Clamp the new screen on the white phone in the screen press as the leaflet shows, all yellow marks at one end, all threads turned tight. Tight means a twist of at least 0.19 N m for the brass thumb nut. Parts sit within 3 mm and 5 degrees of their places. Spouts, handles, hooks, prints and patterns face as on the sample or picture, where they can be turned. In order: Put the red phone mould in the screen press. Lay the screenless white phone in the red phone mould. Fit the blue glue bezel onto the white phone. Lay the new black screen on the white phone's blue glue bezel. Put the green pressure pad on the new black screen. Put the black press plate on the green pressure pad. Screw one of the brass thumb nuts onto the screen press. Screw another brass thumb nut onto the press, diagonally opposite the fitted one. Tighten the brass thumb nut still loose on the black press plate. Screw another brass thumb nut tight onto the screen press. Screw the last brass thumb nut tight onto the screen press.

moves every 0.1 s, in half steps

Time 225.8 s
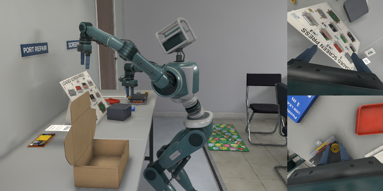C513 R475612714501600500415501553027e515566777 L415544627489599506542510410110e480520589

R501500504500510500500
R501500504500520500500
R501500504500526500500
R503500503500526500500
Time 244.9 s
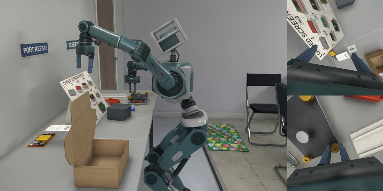C513 R479612749501600500409501541026e530568803 L423544587488599503565510424110e496520568

R501500501500614503500
R501500501500614503500
R501500501499616501500
R501500501499614501500
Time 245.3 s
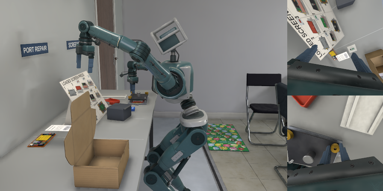C513 R479612750500600500469500595026e530568803 L423544587488599503565510424110e496520568

R501500501500616500500e503494500 Le499500501
R501500501499614501500
R501500501499616501500
R501500501499614501500
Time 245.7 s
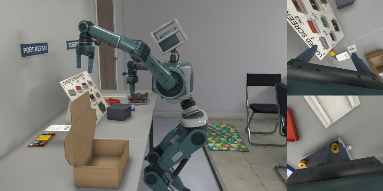C513 R479612750500600501550499587026e530567803 L423544587488599503565510424110e496520568

R503500500499614501500
R503500500499614501500
R503500500497614503500
R503500500497608503500e507496501
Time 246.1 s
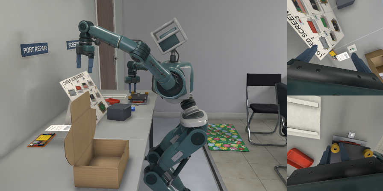C513 R479612750501600501595499532026e530568803 L423544587488599503565510424110e496520568

R500500500499578501500
R500500500500542503510
R500500500500516503507
hold
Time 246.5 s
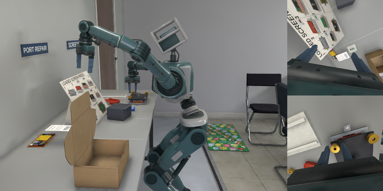C513 R479612750500600501599500483033e531567803 L423544587488599503565510424110e496519568

R500500500
R500500500500492500500
R500500500500454500500
R500500500501412499500
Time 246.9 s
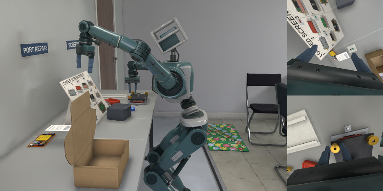C513 R479612750500600500599500488033e531567803 L423544587488599503565510424110e496519568

R500500500501390499500
R500500500501384499500
R500500500500384500500e503494500 Le501500501
R500500500500384500500
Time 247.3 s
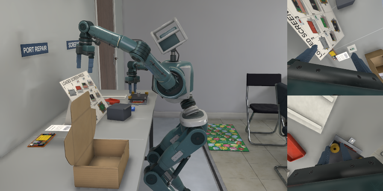C513 R479612750500600500571499570033e531567803 L423544587488599503565510424110e496519568

R500500500500386500500
R501502499503386500500
R500500500503384500500
R500500500500384500500
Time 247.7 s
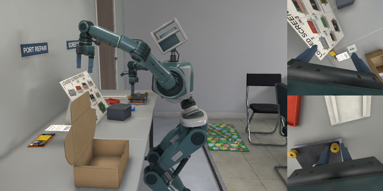C513 R479612750500600501495499600033e531567803 L423544587488599503565510424110e496519568

R500500500500386500500
R500500500500384500500
R500500500501386499500e500494500 Le501500501
R500500500501388499500
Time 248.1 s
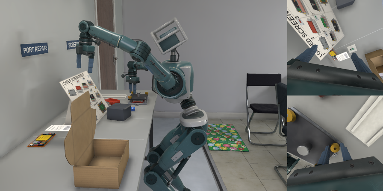C513 R479612750500600500423500564033e531568803 L423544587488599503565510424110e496519568

R500498500501386501500
R500500500500384500500
R500500500501384499500
R500500500501386499500
